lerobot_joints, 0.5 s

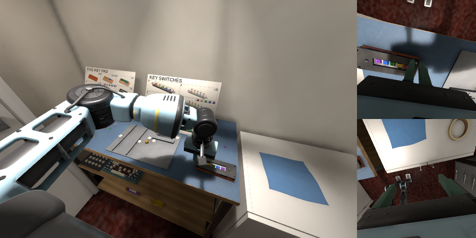R joints -4 114 41 115 -68 89 -141, 415 -378 200, 0 0 -100, 0 -100 0, 110. L joints 121 18 -103 95 94 -78 -107, 489 42 41, 0 0 -100, 5 100 0, 12. Torso joints 412. Base. Camera 194 28 473, 76 25 -60, 32 -95 0
{"right_j1.pos": -3.8, "right_j2.pos": 113.8, "right_j3.pos": 40.7, "right_j4.pos": 115.2, "right_j5.pos": -68.0, "right_j6.pos": 88.7, "right_j7.pos": -141.1, "right_grip.pos": 100, "left_j1.pos": 121.5, "left_j2.pos": 18.3, "left_j3.pos": -102.6, "left_j4.pos": 95.3, "left_j5.pos": 94.1, "left_j6.pos": -78.4, "left_j7.pos": -106.8, "left_grip.pos": 11, "t1.pos": 411.7, "forward.pos": 0.0, "left.pos": 0.0, "turn_left.pos": 0.0}

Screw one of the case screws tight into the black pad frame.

{"right_j1.pos": -3.7, "right_j2.pos": 113.8, "right_j3.pos": 40.8, "right_j4.pos": 115.2, "right_j5.pos": -67.9, "right_j6.pos": 88.8, "right_j7.pos": -141.1, "right_grip.pos": 100, "left_j1.pos": 120.5, "left_j2.pos": 18.3, "left_j3.pos": -102.0, "left_j4.pos": 95.3, "left_j5.pos": 93.1, "left_j6.pos": -78.8, "left_j7.pos": -159.4, "left_grip.pos": 11, "t1.pos": 411.3, "forward.pos": -0.1, "left.pos": 0.1, "turn_left.pos": 0.0}
